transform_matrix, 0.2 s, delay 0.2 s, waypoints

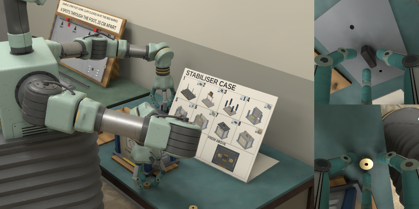R 350 -110 22, 0 0 -100, -89 45 0, 42, tips 0 -29 147, 25 14 147, -25 15 147. L 605 396 39, 0 0 -100, 97 26 0, 41, tips 0 28 147, 24 -14 147, -25 -15 146. Base. Camera -61 -1397 909, 30 86 -41, 94 -35 -3
right matrix: -0.446 -0.895 -0.003 0.350 -0.895 0.446 -0.002 -0.110 0.003 0.002 -1.000 0.022; gripper: 0.042; thumb: 0.000 -0.029 0.147; index: 0.025 0.014 0.147; middle: -0.025 0.015 0.147
left matrix: -0.262 0.965 0.003 0.605 0.965 0.262 0.002 0.396 0.001 0.003 -1.000 0.039; gripper: 0.041; thumb: 0.000 0.028 0.147; index: 0.024 -0.014 0.147; middle: -0.025 -0.015 0.146
base: 0.000 0.000 0.000

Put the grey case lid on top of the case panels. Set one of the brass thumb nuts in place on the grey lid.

right matrix: -0.445 -0.895 0.000 0.350 -0.895 0.445 -0.005 -0.110 0.004 -0.003 -1.000 0.017
left matrix: -0.259 0.966 0.006 0.605 0.966 0.259 0.004 0.396 0.002 0.007 -1.000 0.029; gripper: 0.042; index: 0.025 -0.015 0.147
